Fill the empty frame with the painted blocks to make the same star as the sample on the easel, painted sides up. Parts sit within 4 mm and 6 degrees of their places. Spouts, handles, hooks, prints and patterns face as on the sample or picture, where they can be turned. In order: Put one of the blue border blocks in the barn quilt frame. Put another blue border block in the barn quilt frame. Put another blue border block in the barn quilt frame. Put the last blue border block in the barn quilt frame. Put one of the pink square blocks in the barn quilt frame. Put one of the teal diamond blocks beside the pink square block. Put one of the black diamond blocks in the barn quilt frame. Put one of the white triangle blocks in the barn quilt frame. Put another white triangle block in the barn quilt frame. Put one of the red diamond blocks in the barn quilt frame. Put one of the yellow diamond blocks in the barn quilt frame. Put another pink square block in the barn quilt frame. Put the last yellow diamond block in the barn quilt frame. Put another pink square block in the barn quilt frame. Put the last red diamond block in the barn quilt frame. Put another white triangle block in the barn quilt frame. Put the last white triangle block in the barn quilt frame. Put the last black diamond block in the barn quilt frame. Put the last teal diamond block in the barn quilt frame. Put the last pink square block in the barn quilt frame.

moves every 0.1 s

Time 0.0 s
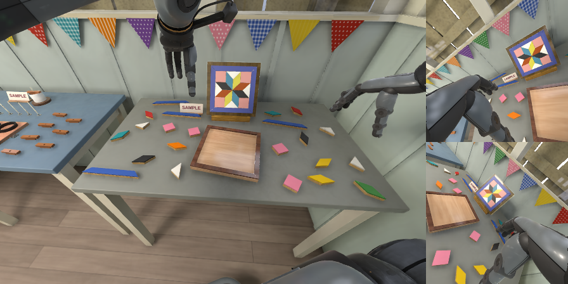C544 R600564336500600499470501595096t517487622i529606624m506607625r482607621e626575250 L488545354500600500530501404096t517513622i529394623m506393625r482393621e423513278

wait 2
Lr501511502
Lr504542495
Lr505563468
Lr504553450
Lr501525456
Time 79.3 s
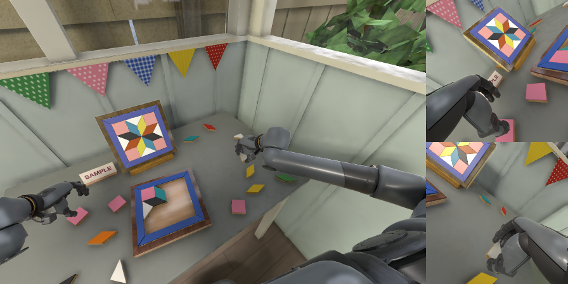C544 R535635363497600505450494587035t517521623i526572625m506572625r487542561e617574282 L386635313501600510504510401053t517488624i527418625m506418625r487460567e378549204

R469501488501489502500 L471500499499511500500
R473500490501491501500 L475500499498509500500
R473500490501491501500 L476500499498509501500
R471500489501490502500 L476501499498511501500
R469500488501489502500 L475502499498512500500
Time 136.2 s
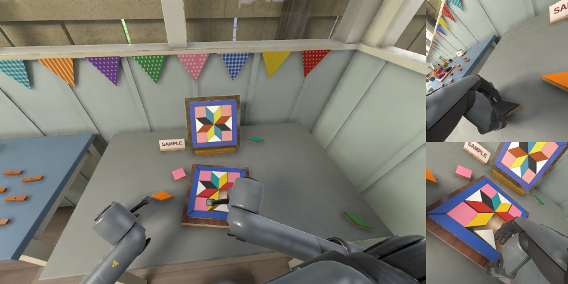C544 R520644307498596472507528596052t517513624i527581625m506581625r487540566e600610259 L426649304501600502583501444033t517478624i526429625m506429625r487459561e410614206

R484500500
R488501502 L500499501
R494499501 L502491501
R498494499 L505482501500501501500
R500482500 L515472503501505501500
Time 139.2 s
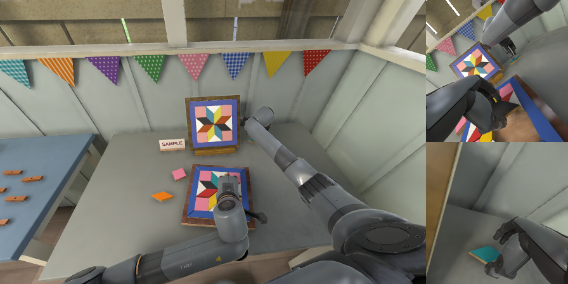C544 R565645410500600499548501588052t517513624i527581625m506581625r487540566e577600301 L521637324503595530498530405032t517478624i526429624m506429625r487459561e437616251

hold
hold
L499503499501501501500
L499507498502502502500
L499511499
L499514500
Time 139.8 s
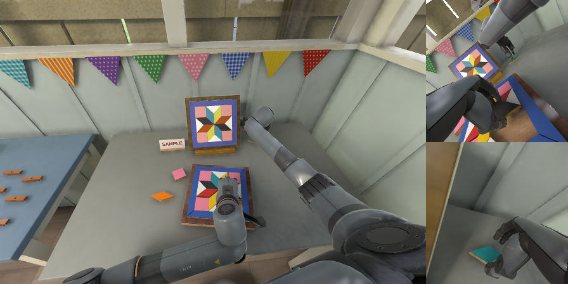C544 R565645410500600500548500588052t517513624i527581625m506581625r487540566e577600301 L521640324502595531496531405032t517478624i526429624m506429625r487459561e436616251

L500511501
L501506501
hold
L500500500
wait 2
R500508500t500503500i500498500m500497500 L499499501t501496499i500501500m500502500
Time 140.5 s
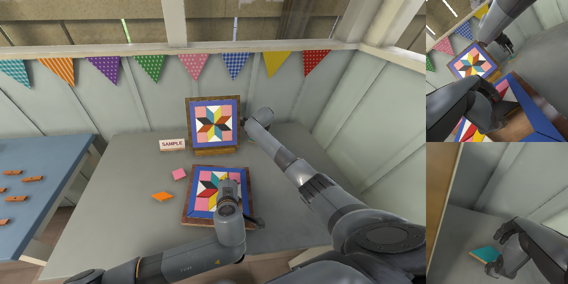C544 R565645410500600500548500588052t517513624i527581625m506581625r487540566e577600301 L521643325502595531496531405032t517478624i526429624m506429625r487459561e436617250

R500516500t500509500i499492500m500492500 L499499502t500499500m500501500
R499516500t500512500i499488499m500488500 L499499503t500501500i500499500m500499500
R500510500t500511500i499488499m500489500 L499498503t500501500i500499500m500499500
Rt500503499i500497499m500498499 L499497501t500502500i500498500m500498500
Rt500503499m500500499r500500498 L499495501t500502500i500497500m500497500
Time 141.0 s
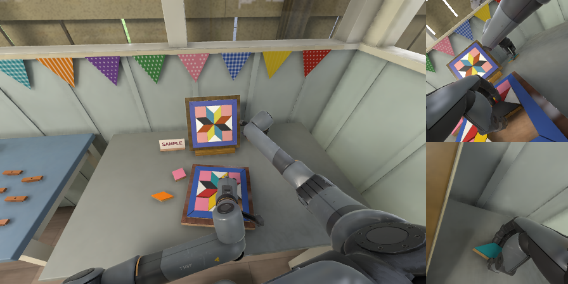C544 R565651410501600500548500588032t517522624i526570625m506571625r487540566e576601301 L521642326502595531496531405035t517480624i526428624m506428625r487459561e436616251

Rr500500497 L496486503499499500500t500506500i501494500m500494500r500500501
Rt500505499i500497500m500497500 L491476506498497500500t500510500i501489500m500489500r500501503e499496507
R500500500r500500497 L479477512497494500500t500513500i501486500m500487500r500501505e496495507
R500498500 L466485519495490500500i501490500e493496505
R499489499r500501498 L458493523493488500500r500500503e492496503
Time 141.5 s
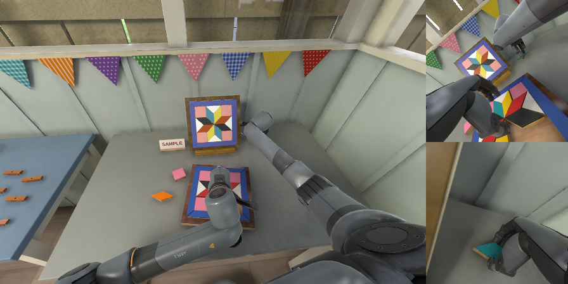C544 R565651410500600500548500588032t517522623i526571625m506571625r487540562e576601301 L511633331500596527504527404062t517493624i527413625m506414625r487460565e434615253

R498478497500498500500 L456498525492487499500
R494466490500493499500r500501499 L455502524493487499500
R490462481501488499500 L455503523493487499500
R486473473501484499500e525504481 L455502524493488499500
R484487470501482499500 L456501524493488498500
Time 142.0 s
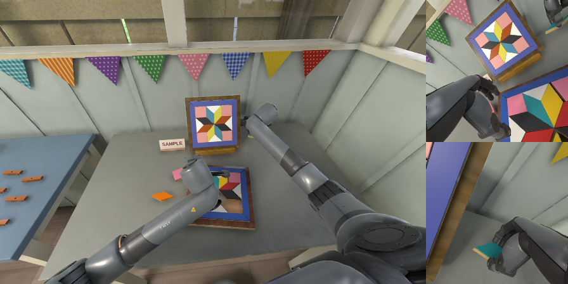C544 R561636403502600501533498594032t517522623i526571625m506571625r487541561e584602296 L488634344498599512527512405066t517495624i527412624m506412625r487460566e431613254

R483497469500481499500 L456504525493487498500
R482500470501481500500 L458507523494488498500e494493509
R483500470501481500500 L466514518495490498500
R483500469501480499500 L475520512497493499500
R483499469501481499500 L488519506
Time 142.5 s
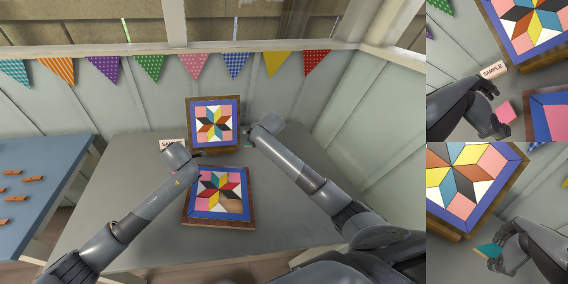C544 R552635386502600504498496600032t517522623i526571625m506571625r487541561e595605283 L468639354501600501546501411066t517495624i527412624m506412625r487460566e429610257

R483500469501481500500 L496514502500499500500
R484500469501481501500 L500507500
R484501470501481500500
R483501470501481500500 L500500500
R483500470501481500500
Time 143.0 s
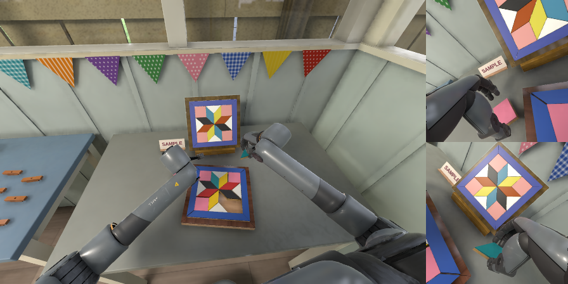C544 R543635370501600508464493593032t517522623i526571625m506571625r487541561e603604272 L467643355501600501546501411066t517495624i527412624m506412625r487460566e429611257

R484500469501482501500
R484500469500481501500
R484500470500481500500
R483500470501481500500
R483501470501482501500
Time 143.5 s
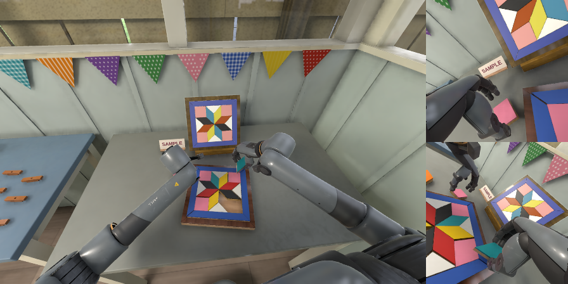C544 R534635354498600509434491574032t517522623i526571625m506571625r487541561e610599265 L467643355501600501546501411066t517495624i527412624m506412625r487460566e429611257

R484500470501482501500
R484500470501481501500
R484500470500481501500
R484500471500481501500
R484500470501481501500
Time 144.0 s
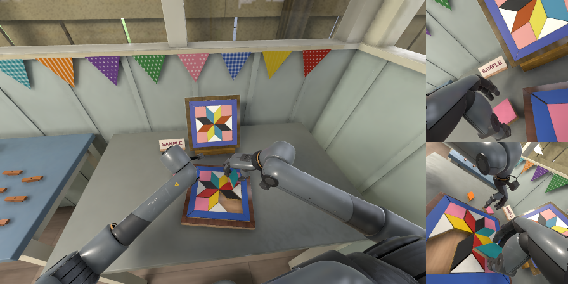C544 R525635337492599509412489547032t517522623i526571625m506571625r487541561e616593263 L467643355501600501546501411066t517495624i527412624m506412625r487460566e429611257

R484501470501481502500
R484501471500482502500
R485502473500483501500
R487503476500485501500
R490507483500489501500
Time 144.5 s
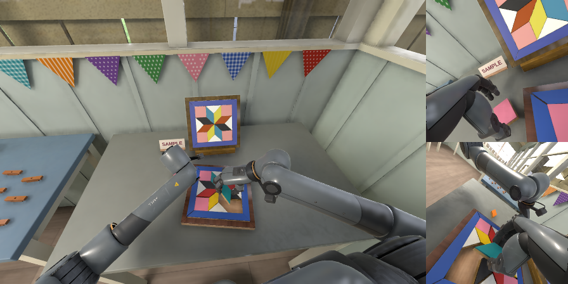C544 R516636322487599507402486516032t517522623i526571625m506571625r487541561e618588264 L467643355501600501546501411066t517495624i527412624m506412625r487460566e429611257

R494508490500493500500
R497506495
hold
hold
hold
R500503501499500499500
